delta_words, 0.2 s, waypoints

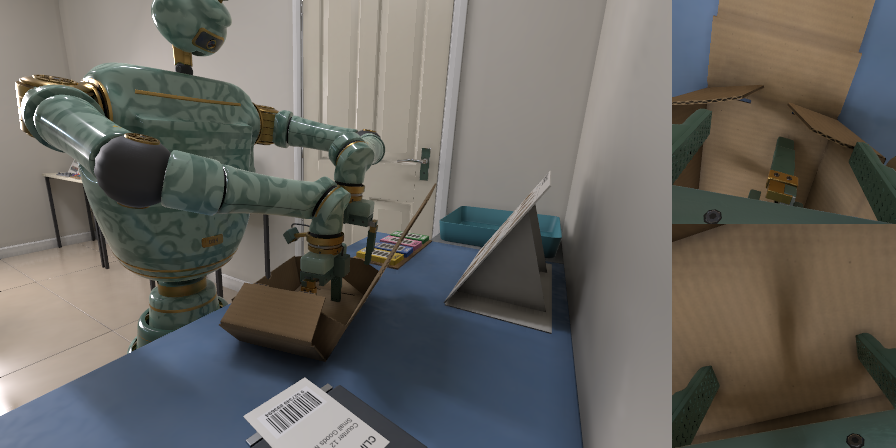R -17 313 580, 0 100 0, 38 0 93, 109. L 16 233 683, -7 100 3, 94 8 -33, 110. Base. Camera 328, 0 24 97, 100 -2 0

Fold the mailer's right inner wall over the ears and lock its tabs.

R down 12 near 1 tipnear 1 open 1 L left 30 down 16 away 12 cw 1 close 1 B500500500
